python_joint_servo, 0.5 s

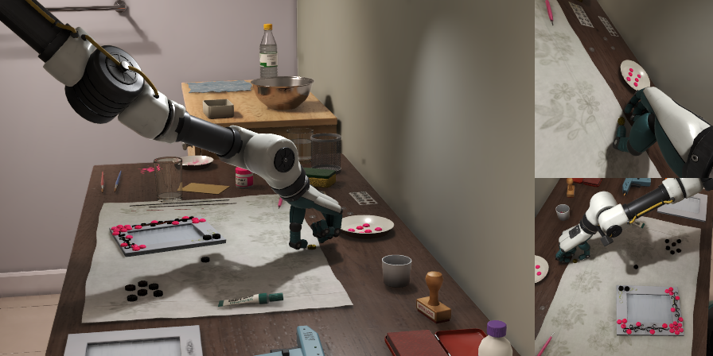R joints 18 39 38 41 -28 2, 390 -657 686, 0 0 -100, 82 -57 0, 16, tips 17 25 106, 17 68 107, 6 44 74, -10 40 66, -21 39 59. Torso joints 374. Camera -1117 -1075 1249, 91 31 -26, 31 -95 -2
arm.servo_j([0.306, 0.688, 0.657, 0.714, -0.490, 0.030])
arm.gripper.move(0.016)
arm.move_thumb(0.017, 0.025, 0.106)
arm.move_index(0.017, 0.068, 0.107)
arm.move_middle(0.006, 0.044, 0.074)
arm.move_ring(-0.010, 0.040, 0.066)
arm.move_little(-0.021, 0.039, 0.059)
torso.move(0.374)

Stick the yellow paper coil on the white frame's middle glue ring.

arm.servo_j([0.339, 0.680, 0.605, 0.732, -0.474, -0.016])
arm.gripper.move(0.011)
arm.move_thumb(0.017, 0.030, 0.106)
arm.move_index(0.017, 0.063, 0.107)
arm.move_little(-0.022, 0.039, 0.059)
